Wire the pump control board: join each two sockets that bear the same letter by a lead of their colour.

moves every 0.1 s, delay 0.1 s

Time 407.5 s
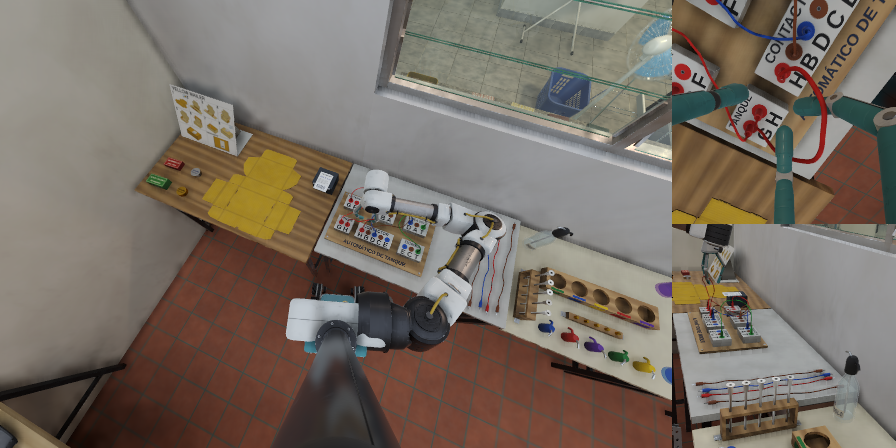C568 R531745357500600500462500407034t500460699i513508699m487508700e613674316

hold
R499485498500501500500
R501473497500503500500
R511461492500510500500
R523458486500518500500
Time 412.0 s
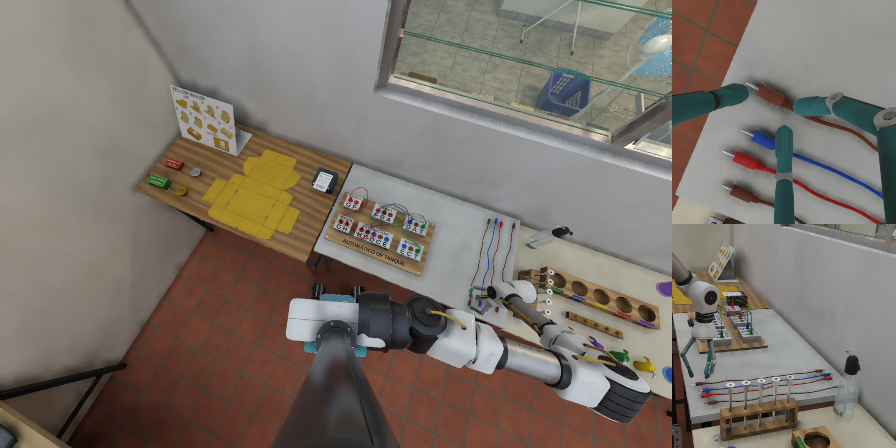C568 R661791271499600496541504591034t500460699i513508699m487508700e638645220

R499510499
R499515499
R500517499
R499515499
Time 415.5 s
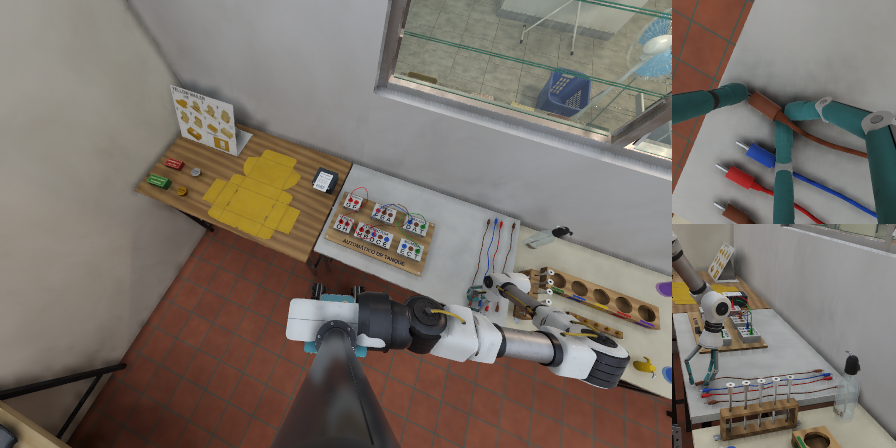C568 R661799271492598481540520589023t500459699i506504699m494503700e641652233

R499497505477500511500t500501500
R499498506477500510500
R500498506477500510500
R500499505477500510500e487542577
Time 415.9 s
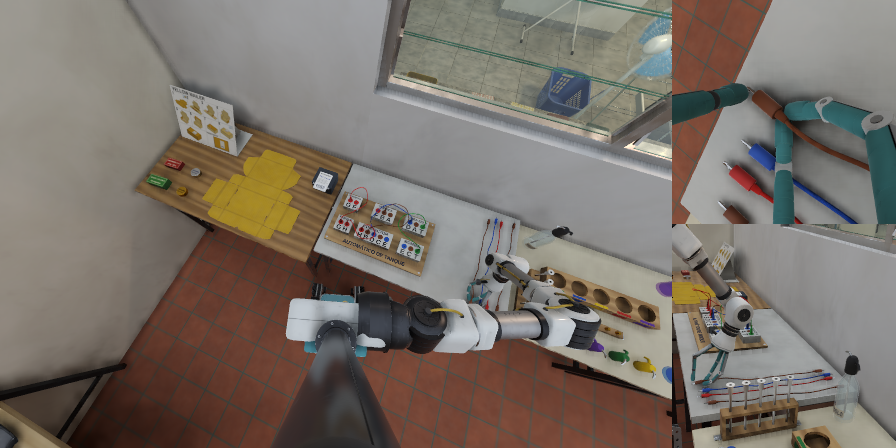C568 R661798271481588457536547581023t500460700i506504699m494503700e642660250

R500499504478500510500
R499498504484500507500
hold
hold
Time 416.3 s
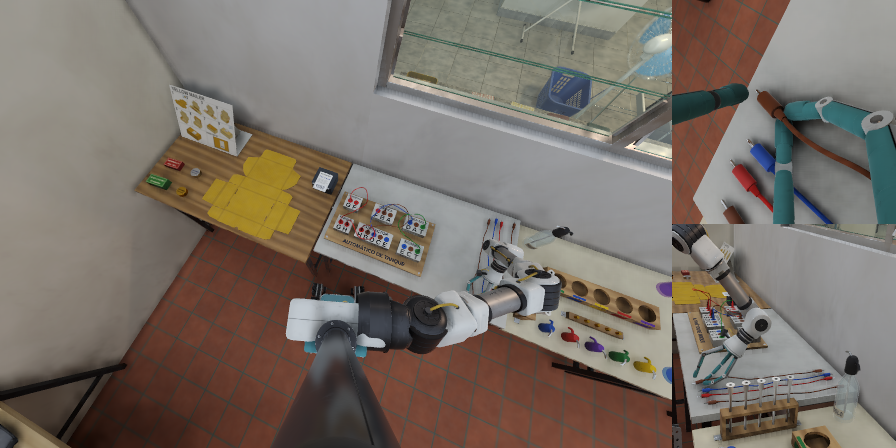C568 R661798271472574439530567568023t500460700i506504699m494503700e638672270

hold
hold
hold
hold
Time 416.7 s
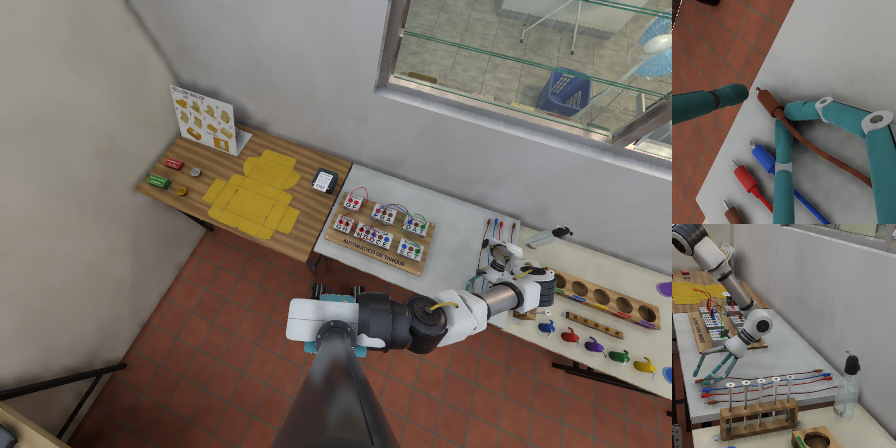C568 R661798271472573438530568567023t500460700i506504699m494503700e637673273

hold
R498497497
hold
hold
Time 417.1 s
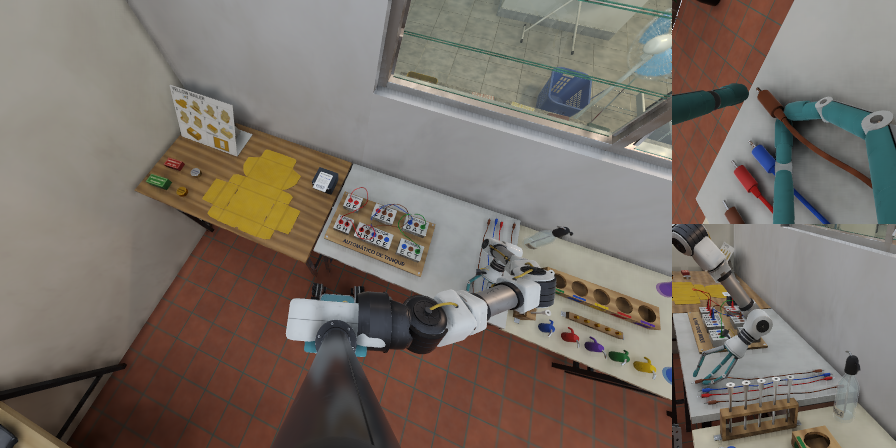C568 R661798271472573438530568567023t500460700i506504699m494503700e637673273

hold
hold
Rt500503501
Rt500502502
Rt500503501
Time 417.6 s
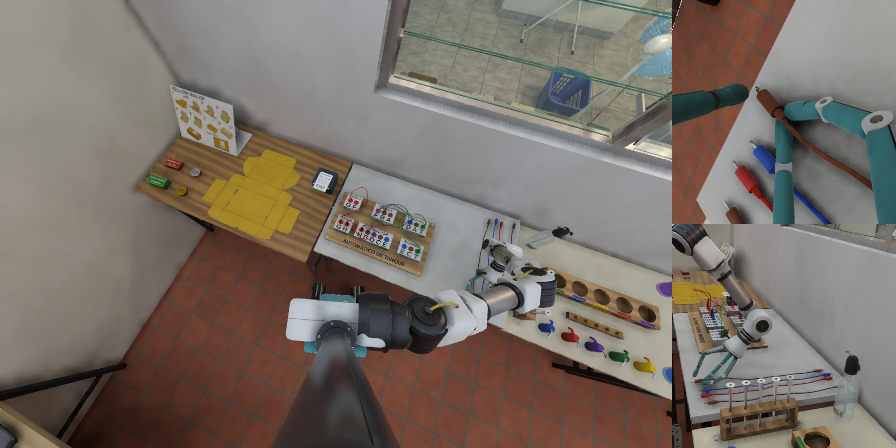C568 R661798271472573438530568567022t500461700i506504699m494503700e637673273

Rt500505500
Rt500506500
Rt500505500
Rt500505500
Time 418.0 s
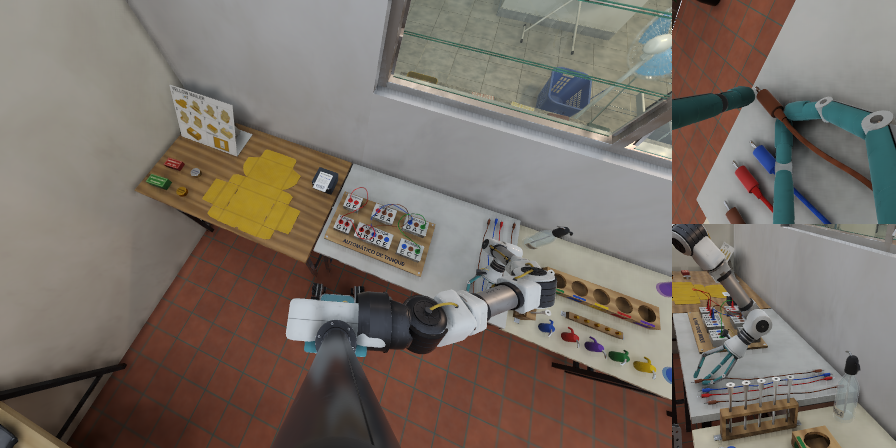C568 R661798271472573438530568567018t500467701i506504699m494503700e637673273

Rt500505500
Rt500505500
Rt500505500
Rt500505500
